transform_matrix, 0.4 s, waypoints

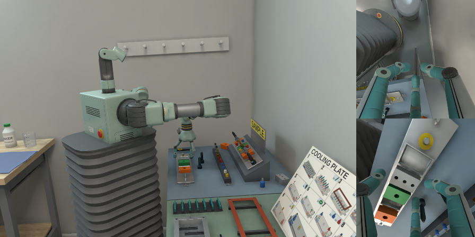R 402 -117 907, 0 0 -100, 77 -64 0, 71, tips 0 -73 147, 25 14 147, -24 14 146. L 379 262 984, 0 0 -100, 39 92 0, 23, tips 0 20 147, 17 -10 147, -17 -10 146. Base. Camera -593 -1238 1502, 62 74 -25, 76 -65 -6
right matrix: 0.643 0.766 0.000 0.402 0.766 -0.643 0.001 -0.117 0.001 -0.001 -1.000 0.907; gripper: 0.071; thumb: 0.000 -0.073 0.147; index: 0.025 0.014 0.147; middle: -0.024 0.014 0.146
left matrix: -0.922 0.387 0.002 0.379 0.387 0.922 -0.003 0.262 -0.003 -0.002 -1.000 0.984; gripper: 0.023; thumb: 0.000 0.020 0.147; index: 0.017 -0.010 0.147; middle: -0.017 -0.010 0.146
base: 0.000 0.000 0.000

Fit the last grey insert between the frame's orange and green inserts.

right matrix: 0.769 0.638 0.023 0.397 0.638 -0.770 0.021 -0.162 0.031 -0.001 -1.000 0.986; thumb: 0.000 -0.074 0.146; middle: -0.024 0.013 0.146
left matrix: -0.922 0.387 0.003 0.379 0.387 0.922 -0.002 0.262 -0.003 -0.001 -1.000 0.984; gripper: 0.024; thumb: 0.000 0.019 0.146; middle: -0.018 -0.010 0.147
